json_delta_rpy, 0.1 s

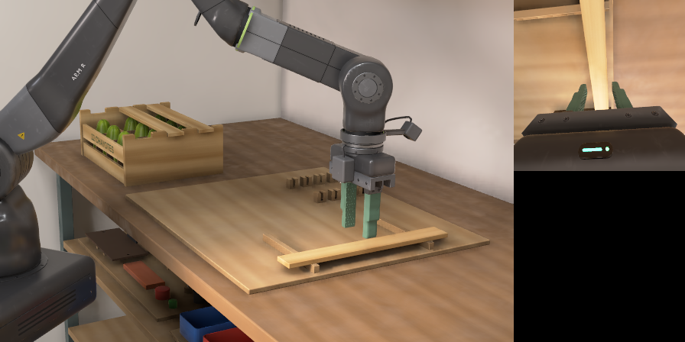R 227 -581 64, 0 0 -100, -61 -79 0, 47. Camera -1004 -939 505, 88 38 -27, 40 -92 1

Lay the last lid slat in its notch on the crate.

{"arm": {"position": {"x": 2.9, "y": -2.7, "z": -8.2}}}
